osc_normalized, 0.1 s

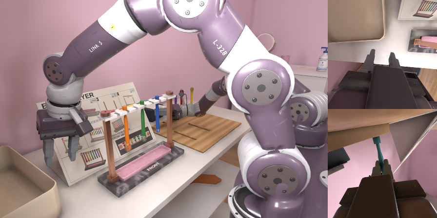R 687 -157 99, 67 74 -1, -74 67 1, 11. L 468 410 204, 24 12 -96, -16 -97 -16, 42. Base. Camera -13 567 486, 63 -70 -35, -75 -67 -1

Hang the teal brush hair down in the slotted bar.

[-0.087, -0.022, 0.068, 0.076, 0.078, -0.030, 1.00, 0.000, 0.000, 0.000, 0.000, 0.000, 0.000, 0.10, 0.000, 0.000, 0.000]
